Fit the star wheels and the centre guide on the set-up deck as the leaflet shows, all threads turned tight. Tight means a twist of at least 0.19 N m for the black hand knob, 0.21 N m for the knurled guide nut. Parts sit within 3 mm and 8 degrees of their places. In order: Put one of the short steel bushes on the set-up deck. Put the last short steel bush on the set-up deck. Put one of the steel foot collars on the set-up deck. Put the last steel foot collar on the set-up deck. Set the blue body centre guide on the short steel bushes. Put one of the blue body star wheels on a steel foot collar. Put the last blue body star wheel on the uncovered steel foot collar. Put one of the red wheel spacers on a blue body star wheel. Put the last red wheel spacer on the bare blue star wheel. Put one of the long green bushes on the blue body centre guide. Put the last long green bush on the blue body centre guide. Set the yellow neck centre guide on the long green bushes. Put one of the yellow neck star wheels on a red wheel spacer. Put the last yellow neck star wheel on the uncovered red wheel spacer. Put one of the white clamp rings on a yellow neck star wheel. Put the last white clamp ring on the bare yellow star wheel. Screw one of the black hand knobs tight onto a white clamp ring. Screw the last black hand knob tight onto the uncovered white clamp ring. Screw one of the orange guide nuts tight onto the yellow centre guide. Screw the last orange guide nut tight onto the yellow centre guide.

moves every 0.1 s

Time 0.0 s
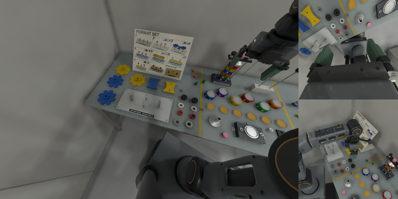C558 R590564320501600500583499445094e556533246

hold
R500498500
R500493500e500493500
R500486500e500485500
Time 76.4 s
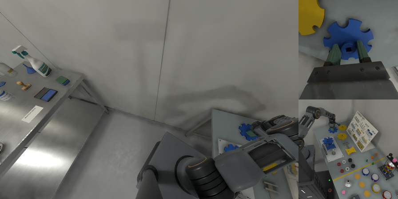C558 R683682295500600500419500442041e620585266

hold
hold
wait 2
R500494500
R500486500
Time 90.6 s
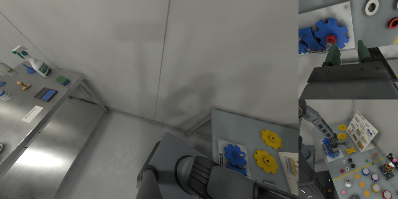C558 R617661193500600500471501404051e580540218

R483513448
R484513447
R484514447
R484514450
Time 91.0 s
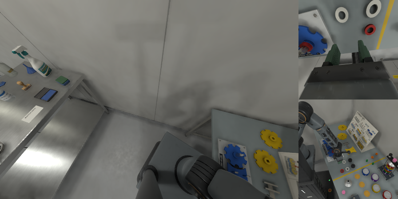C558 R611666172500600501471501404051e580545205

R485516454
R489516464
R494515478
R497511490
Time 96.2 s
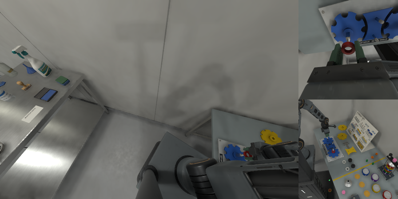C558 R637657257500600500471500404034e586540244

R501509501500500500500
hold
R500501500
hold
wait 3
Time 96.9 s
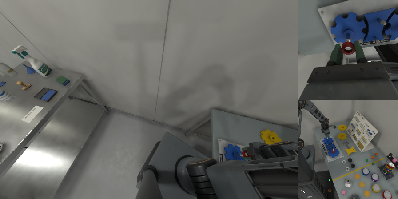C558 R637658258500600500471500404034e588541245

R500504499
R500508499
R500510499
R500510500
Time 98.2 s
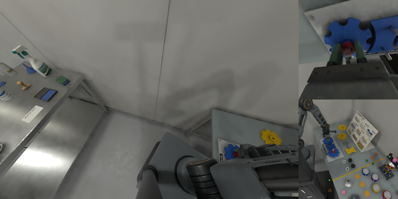C558 R637674257500600500471500404034e600550248

R500501500500500500511
hold
hold
hold
hold
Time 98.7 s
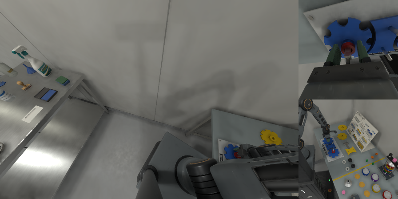C558 R637675257500600500471500404045e600550248

hold
R500494500
R500486500
R501473500
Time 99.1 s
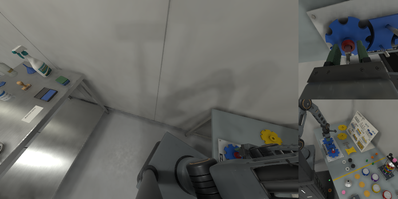C558 R637671257500600500471500404045e598548248

R502459501
R510461501500502500490
R524478503500505501500
R538495504500509501500
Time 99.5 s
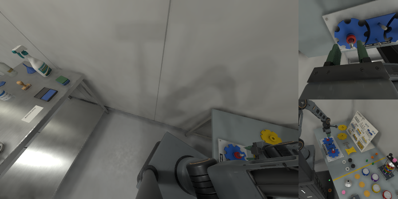C558 R644658258500600500466500406045e591543246

R545503505500514501500
R548506505500517500500
R550508506500517499500
R553509506500516499500
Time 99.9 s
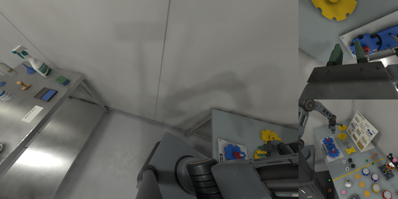C558 R664661260499600500446500416035e603552247

R553509506500516499500
R552508506500515499500
R548508506500514500500
R538507504500511500500
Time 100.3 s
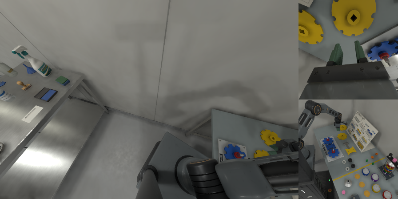C558 R684664263499600500429499430035e615566249

R526505503500508499500
R514502502500504499500
R506500501
hold
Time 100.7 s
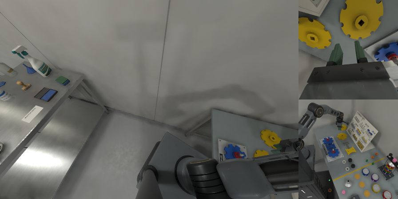C558 R690665263500600500425500433035e619572249

hold
hold
B497500498
B488500493
B475500484
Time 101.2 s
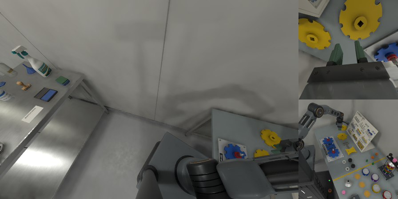C558 R690665263500600500426500433035e619572249

B462501476
B451501468
R500500498 B442502464
B436502461
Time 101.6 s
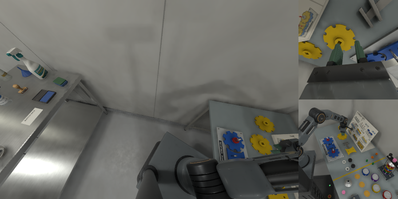C558 R690665263500600500426500433035e619572249

B433503460
B435502462
B438502464
B444502468
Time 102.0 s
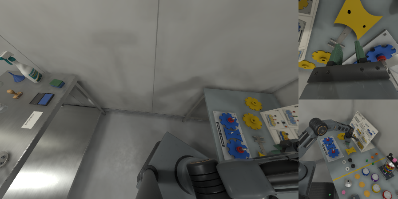C558 R690665263500600500425500433035e618572246

R500500501 B452502471
B464501479
B477501487
R500501503 B490500494
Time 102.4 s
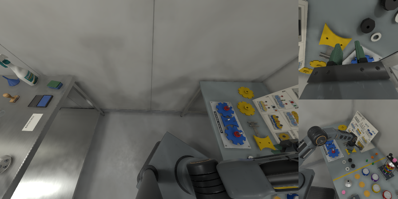C558 R690665263500600500425500433035e619572249

B498500490
B501500476
R500500499 B500500456
R501500497 B500500441
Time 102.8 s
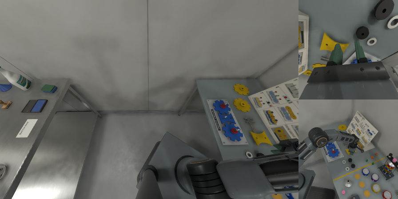C558 R690665263500600500426500433035e619572249

R501500498 B500500433
R500500499500501500500 B500500430
B500500432
B500500440
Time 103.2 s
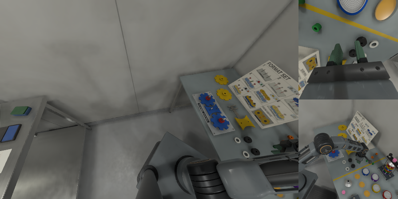C558 R690665263500600500425500434035e619572249

B500500453
R500500501 B500500469
R500499502 B501500486
R500500503500499500500 B509500498
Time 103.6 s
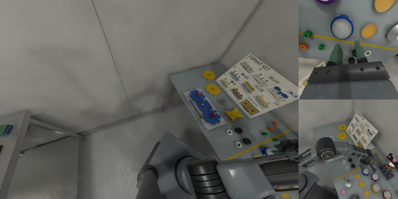C558 R690665263500600500425500434035e619572249

R499500502 B524500502
B540500501
B551500500
B555500499
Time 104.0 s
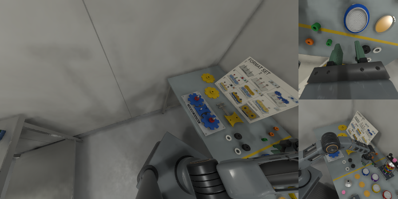C558 R690665264500600500426500433035e619572249

B551500499
B541500499
B526500499
hold
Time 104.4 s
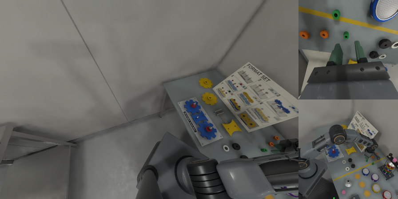C558 R689665263500600500426500433035e619572249

hold
hold
hold
hold
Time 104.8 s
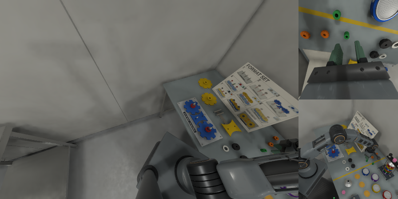C558 R690665263500600500425500433035e619572249

hold
hold
hold
hold
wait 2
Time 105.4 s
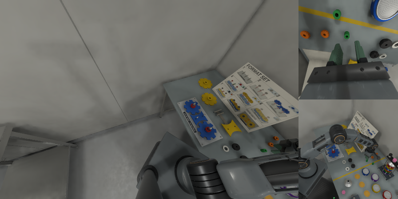C558 R690665263500600500425500433035e619572249

R500507501
R501515501
R502526502
R502532502
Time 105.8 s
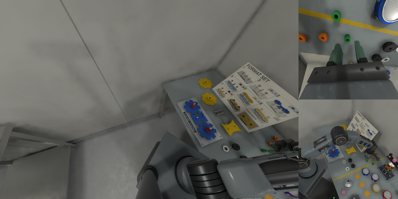C558 R690672264500600500425500433035e621575250

R501533502
R500527501
R500519500
R500513500
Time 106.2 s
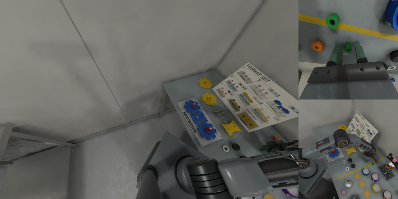C558 R690682264500600500426500433035e624583251

R500507500
hold
hold
R500500500500500500473
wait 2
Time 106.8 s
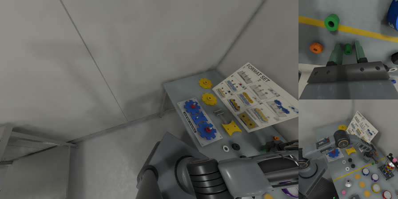C558 R690684264500600500426500433035e625584251

hold
hold
hold
hold
hold
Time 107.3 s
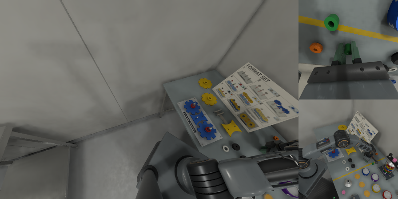C558 R690684264500600500426500433018e625584251

R500494500
R500486501
R500472501
R497462502
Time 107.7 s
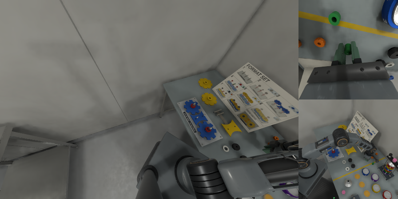C558 R690676265500600500425500433018e623580251

R488462508500498500500
R477471515500496500500
R470482520500490500500
R467488522500484500500
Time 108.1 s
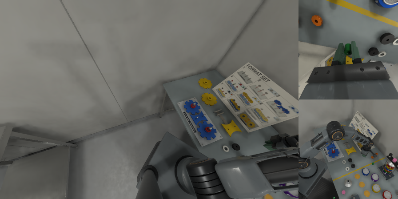C558 R680665271501600500433500426018e616567252

R462493525500482501500
R457494528500482501500
R454496530500482500500
R453496530500482500500
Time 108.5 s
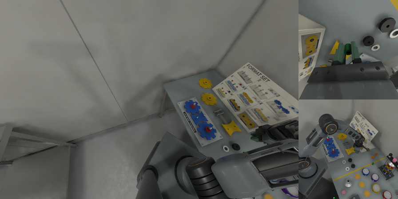C558 R662663283501600500455500411018e606558258

R452497531500482501500
R453497530500482501500
R453497531500482500500
R454496530500482500500
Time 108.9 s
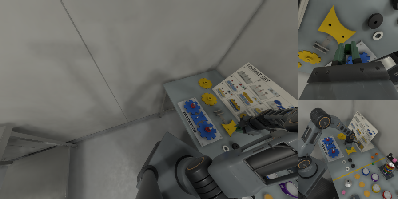C558 R643662295501600500479500402018e596551263

R453496531500482501500
R453497531501482501500
R453497531501482501500
R453496530500482500500
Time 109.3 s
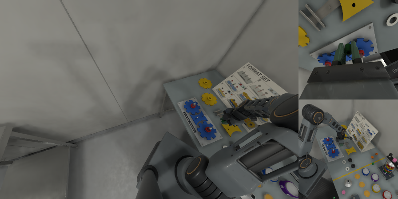C558 R623660308500600500505500400018e586547268

R455497529500482500500
R459499527500482501500
R464501524500484501500
R470502520500488501500
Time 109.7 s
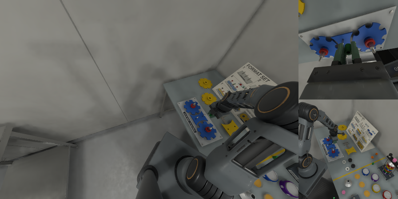C558 R608660317500600499527499404018e577546273

R479505514501493500500
R488508508
R495506503
hold
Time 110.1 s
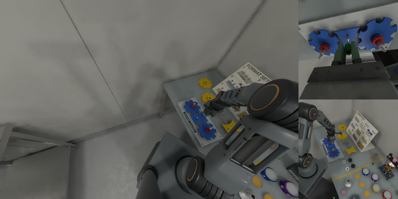C558 R602663321500600500533500406018e575547276

R500500500
hold
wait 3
R502503501
R503507502
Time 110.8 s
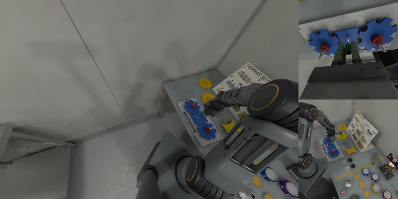C558 R602663321500600500533500406018e576547276

R502509502
R501509501
R500512500
R500517500
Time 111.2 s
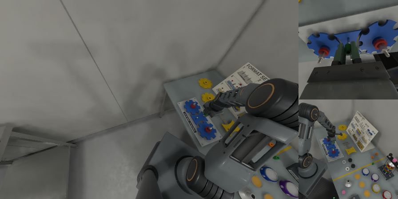C558 R603666322500600500533500406018e577550279

R500520500
R500520500
R500516499
R500511500
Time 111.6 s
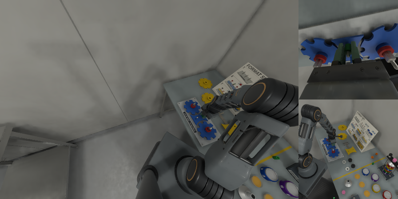C558 R603675322500600500533500406018e580554283

R500505500
hold
hold
R500500500499500500511
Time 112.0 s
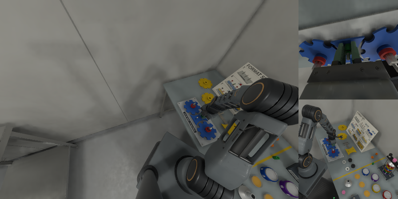C558 R603676322500600500533500406018e580555284

hold
R500500500500500500500
hold
hold
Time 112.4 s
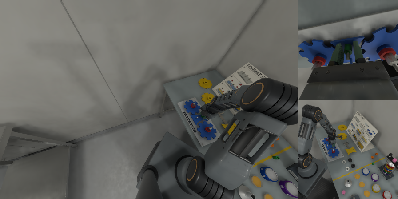C558 R603676322500600500533500406029e580555284

hold
R500495500
R500486500
R504475498
